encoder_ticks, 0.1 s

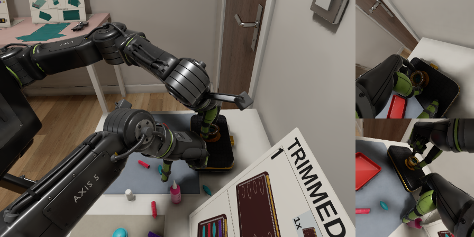R joints 95 22 -88 87 75 -60 31, 560 20 48, 3 1 -100, 78 63 3, 73, tips 15 -12 123, 15 108 123, 6 43 75, -10 40 66, -21 39 60. L joints 102 8 -98 56 70 -107 113, 614 132 73, 0 0 -100, -33 -94 0, 28, tips 14 -17 125, 15 -76 125, 7 -46 63, -10 -43 56, -22 -42 51. Torso joints 238. Base. Camera 604 -295 475, -13 74 -66, 99 13 -5
3124,2293,1044,3034,2902,1370,2397,73,15,-12,123,15,108,123,6,43,75,-10,40,66,-21,39,60,3208,2134,927,2680,2844,829,3328,28,14,-17,125,15,-76,125,7,-46,63,-10,-43,56,-22,-42,51,238,0,0,2048

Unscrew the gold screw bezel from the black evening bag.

3122,2287,1040,3026,2911,1362,2389,71,15,-12,123,17,107,123,6,43,75,-10,40,67,-21,39,60,3213,2132,930,2675,2845,825,3323,14,15,-29,123,16,-65,123,7,-46,63,-10,-42,56,-22,-42,51,238,0,0,2048
